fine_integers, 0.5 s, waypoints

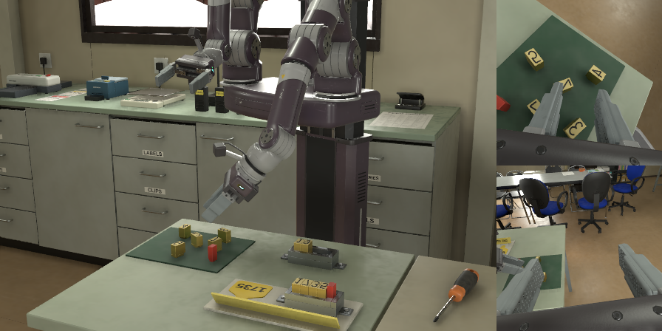R 390 -78 325, 91 30 -29, 35 -93 12, 94. L 527 212 79, 43 -54 -73, -70 -71 11, 41. Base. Camera 1439 1326 578, -66 -71 -26, -73 68 -1
39037,-7771,32518,-23782,-5433,-17970,9400,52683,21216,7871,24432,-9382,8982,4095,0,0,0

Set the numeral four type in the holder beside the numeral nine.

39063,-7744,32511,-23779,-5431,-17970,9400,54162,15976,6605,19286,-13833,10266,4095,-5,-5,0
